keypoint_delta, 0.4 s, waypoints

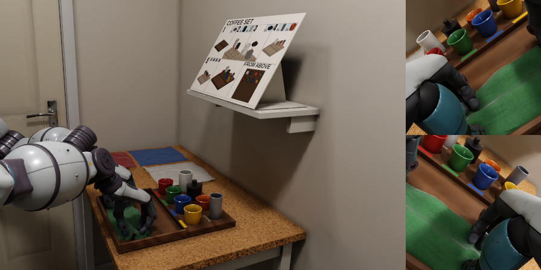R -190 541 918, -1 100 -1, 85 1 53, 27, tips 21 34 153, 30 81 154, 6 81 154. L -276 542 1082, -1 100 -1, -93 -2 -38, 27, tips 21 -34 153, 30 -81 154, 6 -81 154. Base. Camera 570, 1 26 97, 100 -4 0

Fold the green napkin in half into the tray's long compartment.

R511502506481498487512502506t500493500i500511501m500514501 L511502506476498489514502505t500508500i500487500m500486501 B500500500
